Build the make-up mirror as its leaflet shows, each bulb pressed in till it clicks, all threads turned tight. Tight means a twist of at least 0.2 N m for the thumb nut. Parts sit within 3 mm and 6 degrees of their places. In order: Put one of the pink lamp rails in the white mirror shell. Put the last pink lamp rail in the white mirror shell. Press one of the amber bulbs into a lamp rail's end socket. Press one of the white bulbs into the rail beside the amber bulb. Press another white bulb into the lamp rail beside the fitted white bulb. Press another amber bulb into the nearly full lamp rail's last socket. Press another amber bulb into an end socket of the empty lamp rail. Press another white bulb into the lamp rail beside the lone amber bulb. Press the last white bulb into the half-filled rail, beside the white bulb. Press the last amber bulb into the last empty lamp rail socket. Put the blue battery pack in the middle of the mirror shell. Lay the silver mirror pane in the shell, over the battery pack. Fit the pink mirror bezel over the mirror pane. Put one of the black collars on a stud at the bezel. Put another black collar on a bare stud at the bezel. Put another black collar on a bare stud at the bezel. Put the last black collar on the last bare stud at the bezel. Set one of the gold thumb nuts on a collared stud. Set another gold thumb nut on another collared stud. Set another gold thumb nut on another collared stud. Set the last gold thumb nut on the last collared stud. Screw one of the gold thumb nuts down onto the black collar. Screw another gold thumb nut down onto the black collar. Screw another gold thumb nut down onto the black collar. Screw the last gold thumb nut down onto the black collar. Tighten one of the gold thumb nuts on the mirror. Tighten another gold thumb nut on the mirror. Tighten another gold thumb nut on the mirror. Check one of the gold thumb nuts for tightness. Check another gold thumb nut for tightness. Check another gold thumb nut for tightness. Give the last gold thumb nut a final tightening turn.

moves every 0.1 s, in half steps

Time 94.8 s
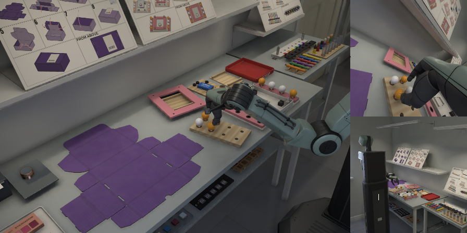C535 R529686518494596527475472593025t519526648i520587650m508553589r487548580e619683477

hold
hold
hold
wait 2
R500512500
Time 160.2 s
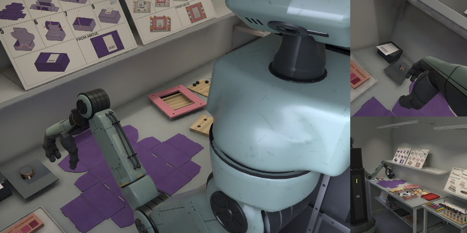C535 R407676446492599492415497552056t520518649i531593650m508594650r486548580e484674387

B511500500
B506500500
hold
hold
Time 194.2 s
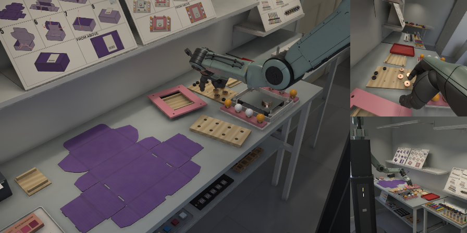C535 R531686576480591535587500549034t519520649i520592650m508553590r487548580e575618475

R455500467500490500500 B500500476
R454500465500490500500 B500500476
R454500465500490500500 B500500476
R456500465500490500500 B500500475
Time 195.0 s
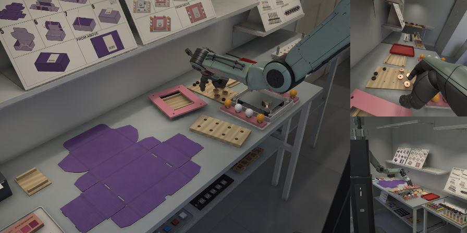C535 R532686576480591536587500549034t519520649i520592650m508553590r487548580e576620476

R454500465500490500500 B500500476
R454500465498490500500 B500500476
R454500465498490500500 B500500475
R456500465500490500500 B500500476
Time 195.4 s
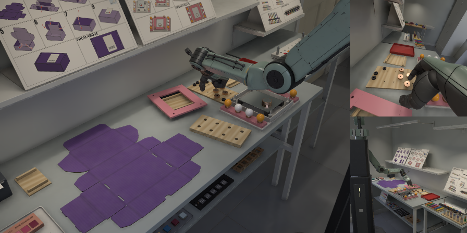C535 R532686576480591535587500549034t519520649i520592650m508553590r487548580e576621476

R456500465500490500500 B500500476
R454500465500490502500 B500500477
R455500467500490502500 B500500477
R455500467500490500500 B500500477
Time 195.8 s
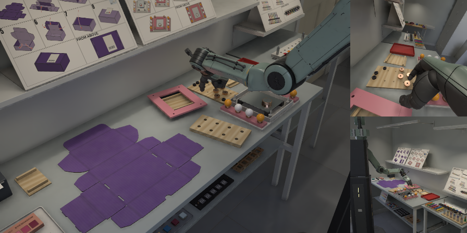C535 R531686576480591536587500549034t519520649i520592650m508553590r487548580e577622476

R457500467500492500500 B500500477
R457500467500492500500 B500500479
R457500467500490500500 B500500479
R459500468500490500500 B500500480
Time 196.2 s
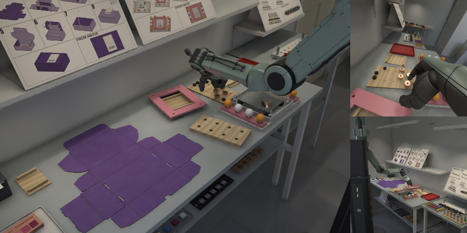C535 R531686576480591536587500549034t519520649i520592650m508553590r487548580e577623476

R461500470500492500500 B500500480
R461498472500492502500 B500500481
R465500473500492502500 B500500481
R465500473500492500500 B500500482
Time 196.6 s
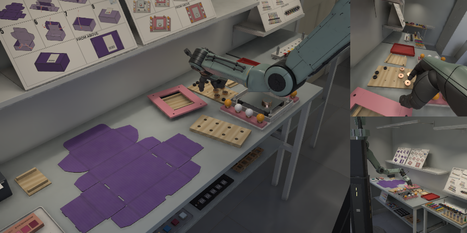C535 R531686575480591536587500549034t519520649i520592650m508553590r487548580e578623476

R466500473498492500500 B500500483
R466500473498492500500 B500500484
R468500475500492500500 B500500485
R470500476500494500500 B500500486
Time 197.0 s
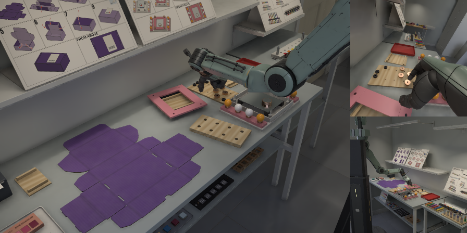C535 R530686575480591535586500550034t519520649i520592650m508553590r487548580e578624476

R472500478500494500500 B500500487
R473500481500494500500 B500500488
R475500481500494500500 B500500488
R477500481500496502500 B500500489
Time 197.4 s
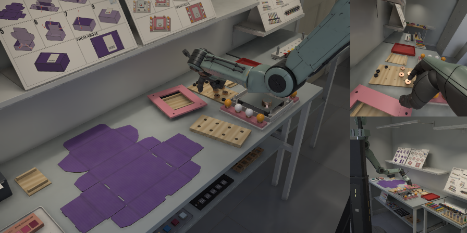C535 R529686574480591535586499551034t519520649i520592650m508553590r487548580e578624476

R479500484500496502500 B500500491
R481500484500496500500 B500500492
R483500484500496500500 B500500492
R484500487500496500500 B500500493
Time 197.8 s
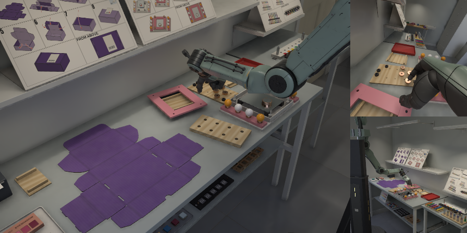C535 R528686573479591535586500551034t519520649i520592650m508553590r487548580e578624476

R485500491500496500500 B500500495
R487500491 B500500496
R489498492500498500500 B500500497
R491498492 B500500498
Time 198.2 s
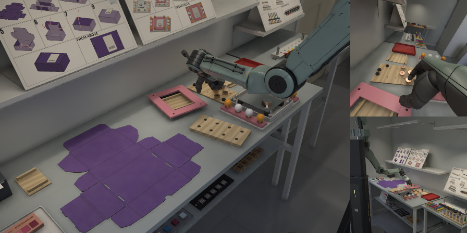C535 R527686573479591535586500551034t519520649i520592650m508553590r487548580e578624476

R493500495500498500500
R494500497
R496500497
R496500497
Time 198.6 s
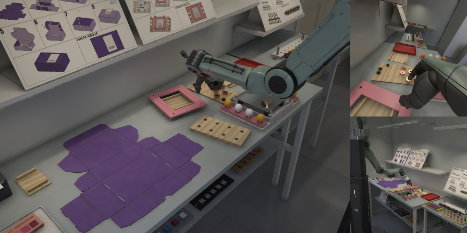C535 R526686572479591535585500552034t519520649i520592650m508553590r487548580e577624475

hold
hold
hold
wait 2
R500498500e500510498
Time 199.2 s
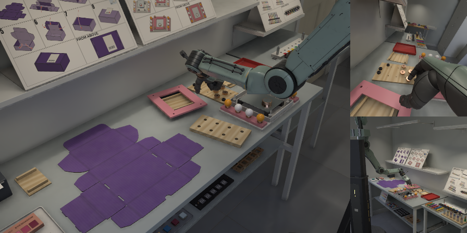C535 R526686572479591535585500552034t519520649i520592650m508553590r487548580e577624475

Re502518498
Re502522498
Re500522498
Re500524498
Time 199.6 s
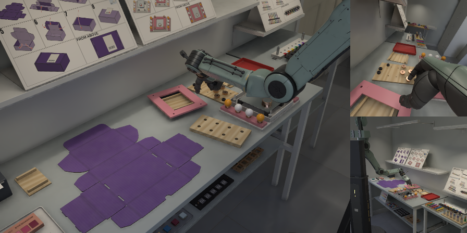C535 R526686572479591535585500552034t519520649i520592650m508553590r487548580e578629475

Re500528498
Re500532498
Re500534500
Re500536500
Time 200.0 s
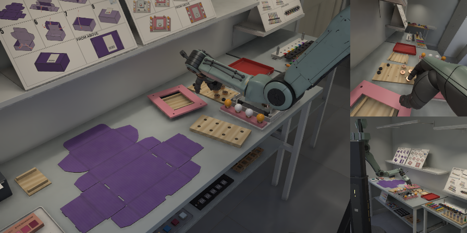C535 R526686572479591535585500552034t519520649i520592650m508553590r487548580e578636475

Re498538502
Re498540502
Re498540502
R500498500e495538503
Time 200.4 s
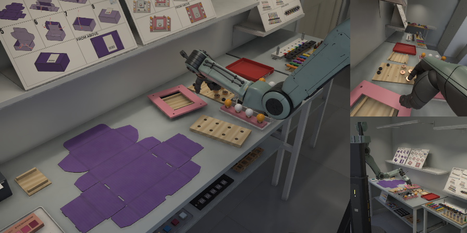C535 R526686572479591535585500552034t519520649i520592650m508553590r487548580e578644475

Re495536503
Re495536505
Re495536505
Re493536505
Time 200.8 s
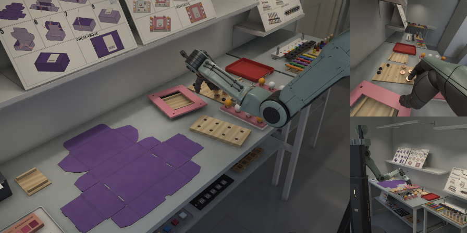C535 R526686572479591535585500552034t519520649i520592650m508553590r487548580e577653476

Re493536507
Re493536507
Re493534507
Re493532507
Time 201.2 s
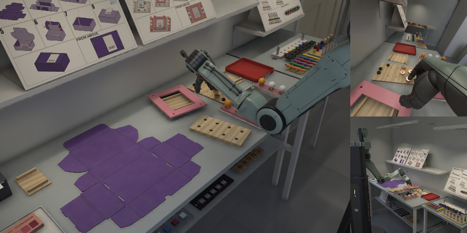C535 R526686572479591535585500552034t519520649i520592650m508553590r487548580e575660477

Re492532509
R500502500e490532508
Re490532508
Re490530508
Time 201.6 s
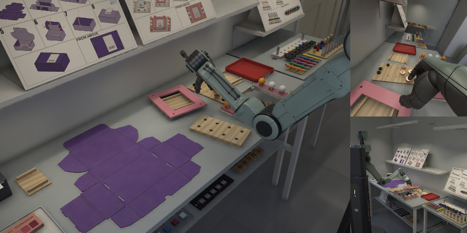C535 R526686572479591535585500552034t519520649i520592650m508553590r487548580e573668479

Re490524508
Re493518507
Re495514505
R500502500
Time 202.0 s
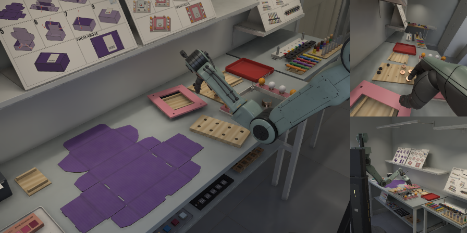C535 R526686572479591535585500552034t519520649i520592650m508553590r487548580e572672480

Re498508502
hold
hold
hold
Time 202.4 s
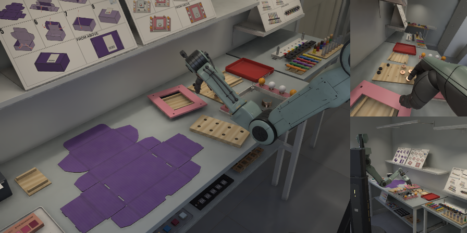C535 R526686572479591535585500552034t519520649i520592650m508553590r487548580e572673480

hold
R484502497
R466506496
R442508493
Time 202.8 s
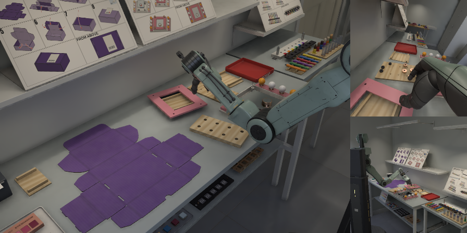C535 R521687571479591535585500552034t519520649i520592650m508553590r487548580e570672480

R423510489
R411512487
R407514486500498500500
R405512486
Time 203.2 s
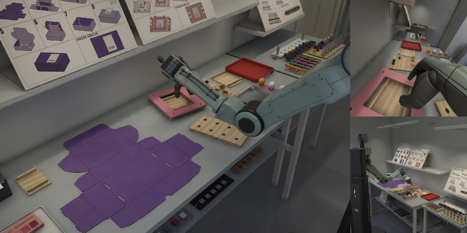C535 R501690568480591535585499552034t519520649i520592650m508553590r487548580e559665481

R405512486
R409512486
R419510486500498502500
R437506490
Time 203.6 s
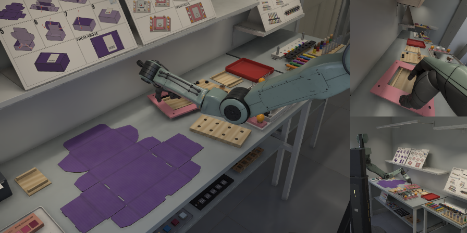C535 R483693565479591535585499553034t519520649i520592650m508553590r487548580e546652482

R458504494
R480502498
hold
R500500500
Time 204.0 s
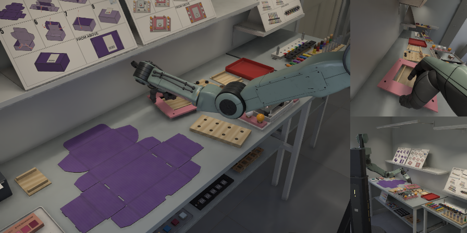C535 R479693564479591535585500553034t519520649i520592650m508553590r487548580e542647483

hold
hold
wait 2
R500516500
R500534500
